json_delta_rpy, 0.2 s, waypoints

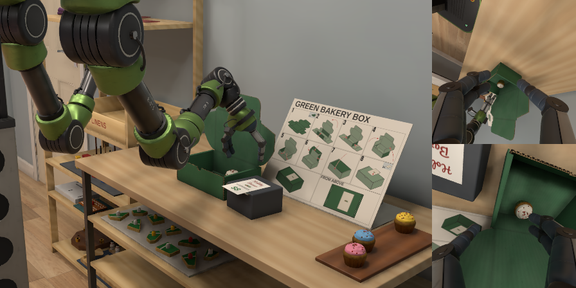R 665 5 122, 23 9 -97, -35 94 1, 83, tips 0 -51 146, 12 50 147, -12 50 147. L 533 379 204, 12 -51 -85, 85 49 -18, 44, tips 0 31 146, 12 -30 146, -12 -30 147. Base. Camera -414 -1141 614, 62 73 -28, 77 -64 1

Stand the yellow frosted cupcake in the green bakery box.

{"right": {"position": {"x": -2.7, "y": -128.0, "z": 0.0}, "rotation": {"roll": -0.5, "pitch": -0.2, "yaw": -0.2}, "grip": 0.67, "thumb": {"thumb_x": 0.0, "thumb_y": -0.3, "thumb_z": 0.0}, "index": {"index_x": 0.0, "index_y": -0.6, "index_z": 0.0}, "middle": {"middle_x": 0.0, "middle_y": 0.5, "middle_z": -0.1}}, "left": {"position": {"x": 0.1, "y": -1.1, "z": 0.4}, "rotation": {"roll": 0.0, "pitch": 0.1, "yaw": 0.0}, "grip": 0.34, "thumb": {"thumb_x": 0.0, "thumb_y": -0.4, "thumb_z": 0.3}, "index": {"index_x": 0.0, "index_y": -0.1, "index_z": -0.1}, "middle": {"middle_x": 0.0, "middle_y": -0.1, "middle_z": -0.1}}, "base": {"forward": 0.3, "left": -0.8, "turn_left": 0.0}}
